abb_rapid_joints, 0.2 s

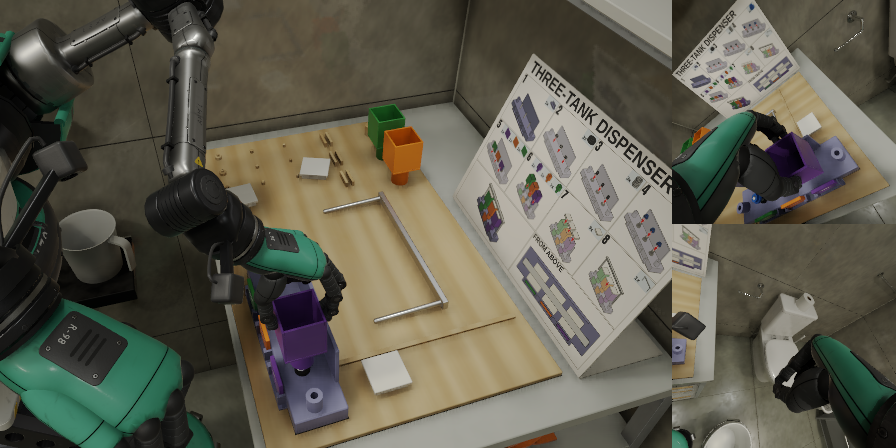R joints 133 91 -73 139 94 -113 68, 313 -318 322, 0 1 -100, 90 -44 -1, 0, tips 15 37 123, 17 49 125, 7 44 68, -10 41 61, -22 40 55. L joints 125 6 -104 105 78 -84 111, 433 -93 159, 0 -1 -100, -98 -18 0, 51, tips 15 -13 124, 24 -78 125, 6 -79 125, -10 -43 55, -22 -42 51. Torso joints 232. Base. Camera 413 -546 729, 10 73 -68, 99 -14 0
T_ROB_R: MoveAbsJ [132.9,90.7,-72.9,139.4,93.6,-112.9,68.3], vmax, fine, tool0;
T_ROB_R: g_MoveTo 0.0;
T_ROB_R: Set_thumb [15.2,36.9,123.2];
T_ROB_R: Set_index [17.4,48.6,124.7];
T_ROB_R: Set_middle [6.7,44.1,68.4];
T_ROB_R: Set_ring [-9.8,41.2,60.8];
T_ROB_R: Set_little [-21.6,40.1,55.0];
T_ROB_L: MoveAbsJ [125.2,6.0,-104.2,105.4,78.2,-83.8,110.5], vmax, fine, tool0;
T_ROB_L: g_MoveTo 50.5;
T_ROB_L: Set_thumb [14.8,-13.0,124.4];
T_ROB_L: Set_index [23.7,-78.4,125.3];
T_ROB_L: Set_middle [6.4,-78.6,125.3];
T_ROB_L: Set_ring [-9.7,-42.7,55.5];
T_ROB_L: Set_little [-22.1,-42.1,50.8];
Set_torso [231.9];
Set_base [0.0,0.0,0.0];

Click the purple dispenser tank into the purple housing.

T_ROB_R: Set_thumb [15.6,39.9,122.2];
T_ROB_R: Set_index [17.2,50.6,124.7];
T_ROB_R: Set_middle [6.7,44.1,68.7];
T_ROB_R: Set_ring [-9.9,41.1,61.2];
T_ROB_R: Set_little [-21.4,39.8,55.3];
T_ROB_L: MoveAbsJ [124.8,5.8,-104.7,105.5,77.6,-83.6,111.0], vmax, fine, tool0;
T_ROB_L: g_MoveTo 36.0;
T_ROB_L: Set_thumb [16.2,-35.8,120.6];
T_ROB_L: Set_index [22.6,-66.2,123.6];
T_ROB_L: Set_middle [6.1,-67.1,122.6];
T_ROB_L: Set_ring [-9.8,-42.4,55.5];
T_ROB_L: Set_little [-21.5,-41.4,50.6];
Set_base [0.1,0.0,0.0];
